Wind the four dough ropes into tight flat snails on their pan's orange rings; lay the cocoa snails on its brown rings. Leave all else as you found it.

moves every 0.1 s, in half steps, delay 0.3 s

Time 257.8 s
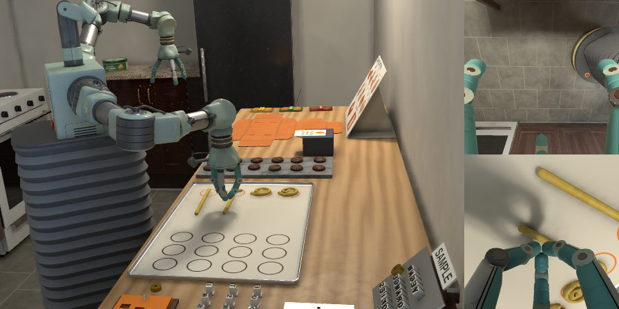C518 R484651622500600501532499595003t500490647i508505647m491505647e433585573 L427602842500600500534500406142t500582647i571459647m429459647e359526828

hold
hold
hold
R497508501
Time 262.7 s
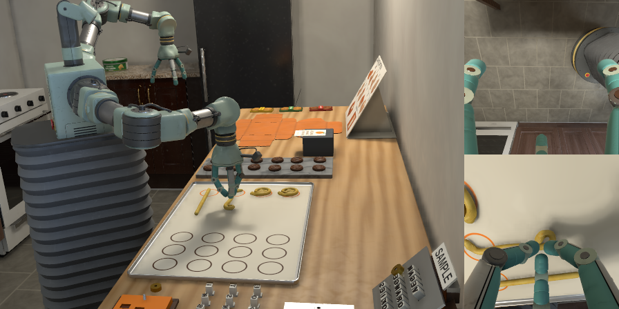C518 R487651627500600501418500443008t500488647i510506647m490506647e437585576 L427602842500600500534500406142t500582647i571459647m429459647e359526828

R496496498498644499500
R496498498500644500500e505500503
R496498498500644500500
R497498496500642500500
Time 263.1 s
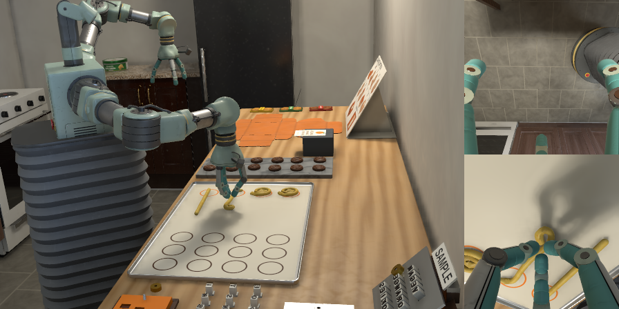C518 R487651626500600501402500519008t500488647i510506647m490506647e437586576 L427602842500600500534500406142t500582647i571459647m429459647e359526828

R497496496500642500500
R497498496500642500500
R496496498500644500500
R495498497500644500500
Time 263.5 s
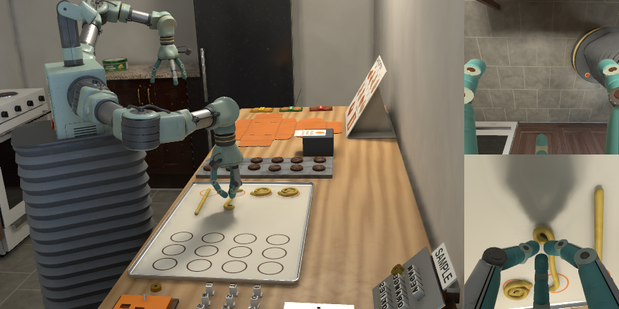C518 R487651626500600500446500584008t500488647i510506647m490506647e437586576 L427602842500600500534500406142t500582647i571459647m429459647e359526828

R496498498500642500500
R496498498500638500500
R498498499500620500500
R498496499500596500500
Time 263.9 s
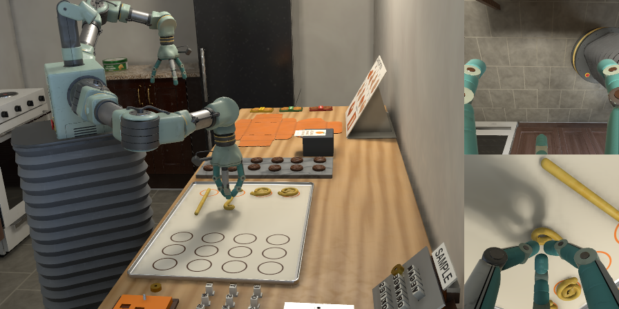C518 R486651625500600500524500597008t500488647i510506647m490506647e436587576 L427602842500600500534500406142t500582647i571459647m429459647e359526828

R498498499500560500500
hold
hold
hold
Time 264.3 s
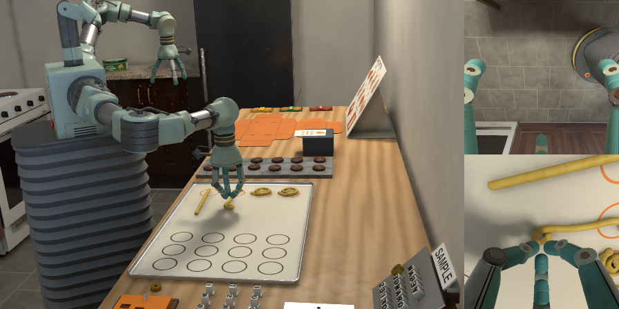C518 R486651625500600500582500558008t500488647i510506647m490506647e436588576 L427602842500600500534500406142t500582647i571459647m429459647e359526828

hold
R496506500
R496518500
R493528501
R496532500
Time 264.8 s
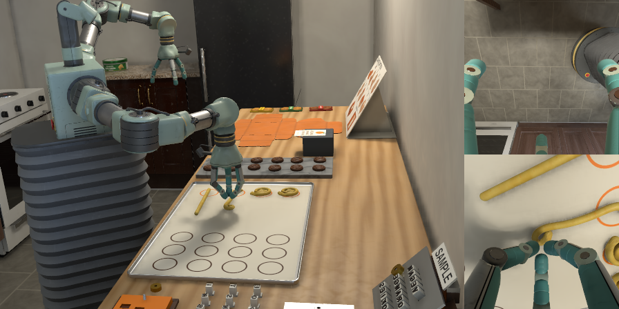C518 R486651625500600500588500547008t500488647i510506647m490506647e436588576 L427602842500600500534500406142t500582647i571459647m429459647e359526828

R496526500
R497520501500496500500
R499510502500480500500
R500504504501458498500
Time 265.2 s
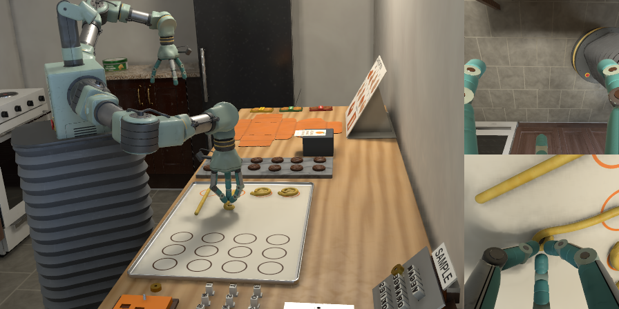C518 R486655625500600500588500547008t500488647i510506647m490506647e436589576 L427602842500600500534500406142t500582647i571459647m429459647e359526828

R501500507501422498500
R503498511500390500500
R506498514500368500500m500501500
R510498516500358500500
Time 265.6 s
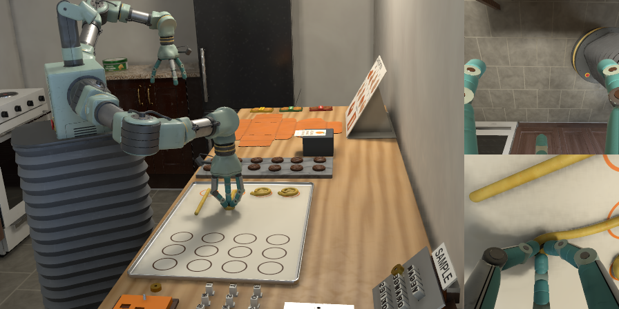C518 R486658625500600500584500555007t500488647i510506647m490506647e436589576 L427602842500600500534500406142t500582647i571459647m429459647e359526828

R511498517500356500500
R513498518500354500500
R515496519500354500500
R511498522500354500500e525496517
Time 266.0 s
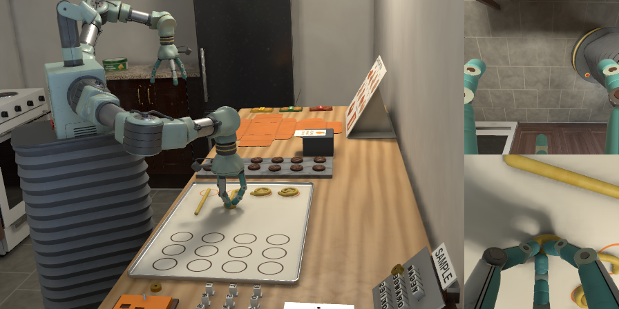C518 R487658627500600500532500595008t500488647i510506647m490506647e438590577 L427602842500600500534500406142t500582647i571459647m429459647e359526828

R509496522501354498500
R507498522501356498500
R504498522501356498500
R504498522500356500500
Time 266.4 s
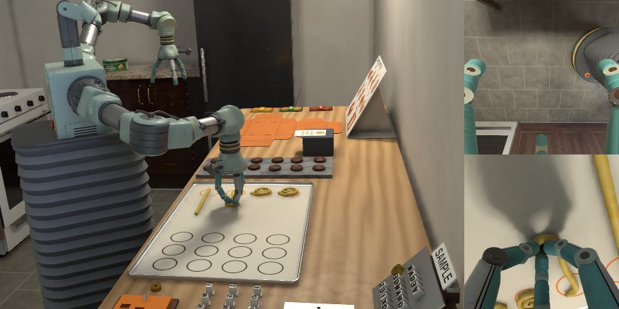C518 R490658631500600500452500588008t500488647i510506647m490506647e442591579 L427602842500600500534500406142t500582647i571459647m429459647e359526828

R503498521500354500500
R504496522500354500500
R503498521500354500500
R502496523500354500500
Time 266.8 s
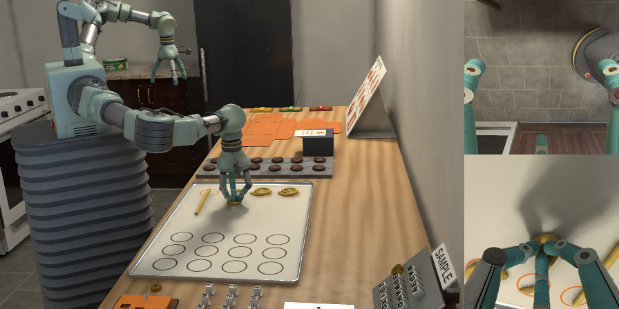C518 R491658634500600500403500525008t500488647i510506647m490506647e444590581 L427602842500600500534500406142t500582647i571459647m429459647e359526828

R503498521500354500500
R502496523501354498500
R503498521501354498500e520488517
R503498521501354498500
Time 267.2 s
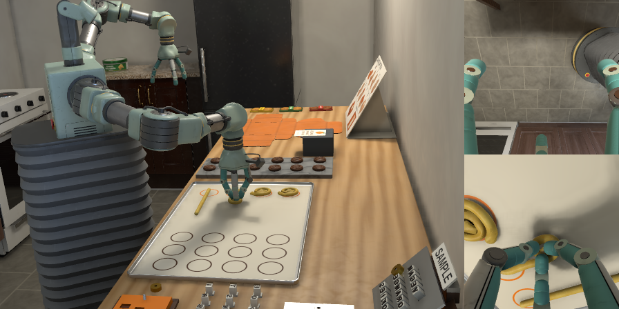C518 R492658638500600500416500445008t500488647i510506647m490506647e447589584 L427602842500600500534500406142t500582647i571459647m429459647e359526828

R503498520500354500500
R503498520500356500500
R502498519500356500500
R502498519500356500500
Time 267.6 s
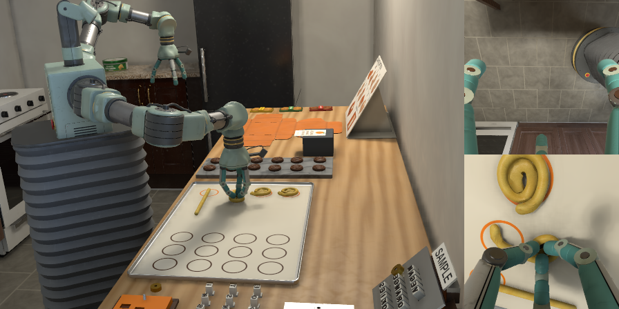C518 R492658642500600500484500401008t500488647i510506647m490506647e450588586 L427603842500600500534500406142t500582647i571459647m429459647e359526828

R499496520500354500500
R497496519500354500500
R495496518500354500500
R494498517500360500500
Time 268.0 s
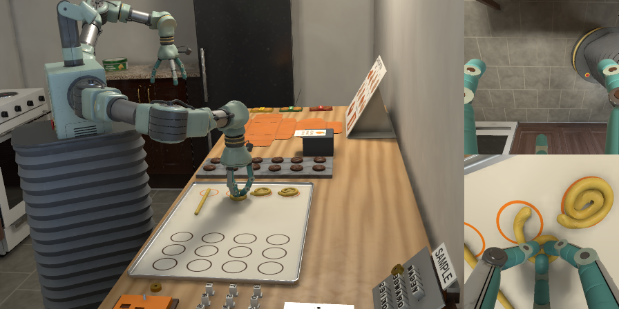C518 R493658645500600500561500421008t500488647i510506647m490506647e452586588 L427602842500600500534500406142t500582647i571459647m429459647e359526828

R495498513500382500500
R496496512500412500500
R497490505500448500500
R496482503500478500500
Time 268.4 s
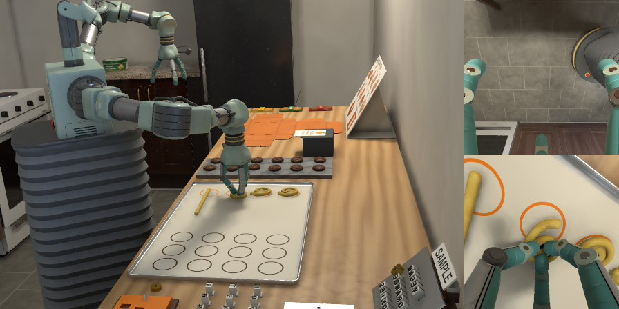C518 R493658648500600500600500491008t500488647i510506647m490506647e455584590 L427602842500600500534500406142t500582647i571459647m429459647e359526828

R496478498500510500500
R496476498500538500500
R496474498500578500500
R494472499500612500500e499496497
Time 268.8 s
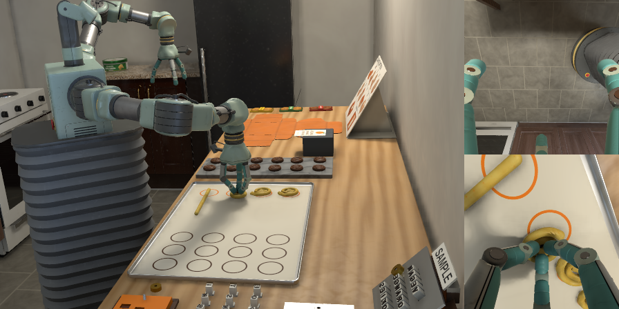C518 R493657649500600500595500530008t500488647i510506647m490506647e455583591 L427602842500600500534500406142t500582647i571459647m429459647e359526828

R492478498500638500500e496498495
R492484498500648500500
R492490498500652500500
R491494495500652500500
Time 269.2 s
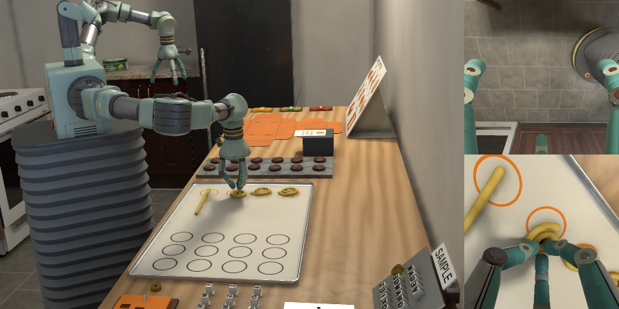C518 R492653649500600500600500496008t500488647i510506647m490506647e455582590 L427602842500600500534500406142t500582647i571459647m429459647e359526828

R491496495500652500500
R493498496500648500500
R494498499500628500500
R494498499500602500500
